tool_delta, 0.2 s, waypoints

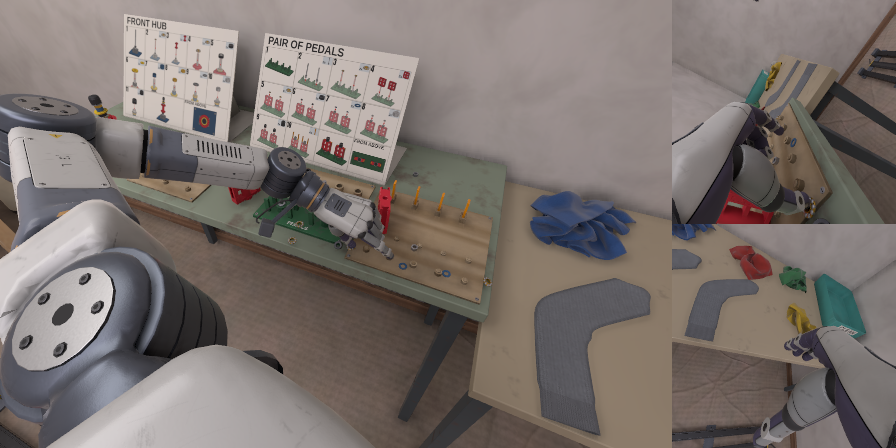R 574 280 -151, 0 100 0, 74 0 68, 96, tips 15 -12 123, 21 106 124, 4 106 125, -13 107 122, -28 104 102. L 66 500 419, 48 87 5, -73 37 58, 53, tips 14 0 124, 15 -93 126, 7 -43 74, -10 -40 66, -22 -39 59. Base. Head 47 46. Camera 535, 0 72 70, 100 0 0

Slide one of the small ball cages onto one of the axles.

R500500500t500500500 L499492503500500500499t501500500i500500500m500500500r500500500l500500500 B500500500 E498500
